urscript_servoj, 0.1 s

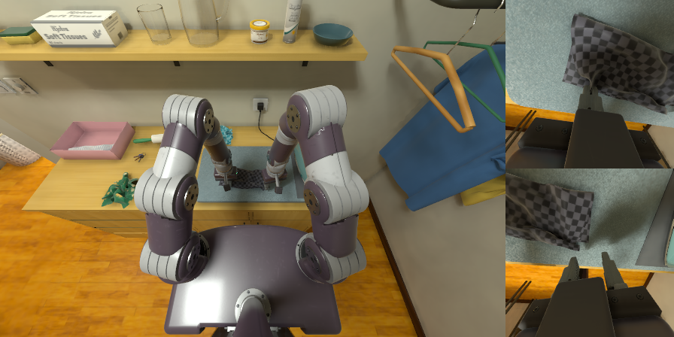R joints -19 35 7 125 -1 13 4, 366 -87 977, 1 0 -100, 27 -96 0, 44. L joints -12 37 18 112 0 12 12, 392 118 940, 0 0 -100, 1 -100 0, 2. Torso joints 809. Base. Head 0 57. Camera 13 0 1672, 54 0 -84, 0 -100 0
servoj([-0.3248, 0.6173, 0.1160, 2.1791, -0.0225, 0.2203, 0.0769]) # right
rq_move(134) # right
servoj([-0.2110, 0.6452, 0.3212, 1.9607, 0.0087, 0.2101, 0.2077]) # left
rq_move(249) # left
set_torso([0.809])
set_base([0.000, 0.000, 0.0000])
set_head([0.0014, 1.0000])

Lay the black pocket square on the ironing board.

servoj([-0.2691, 0.5367, 0.0936, 2.2186, -0.0119, 0.2848, 0.0631]) # right
servoj([-0.2116, 0.6449, 0.3213, 1.9612, 0.0063, 0.2096, 0.2105]) # left
rq_move(255) # left
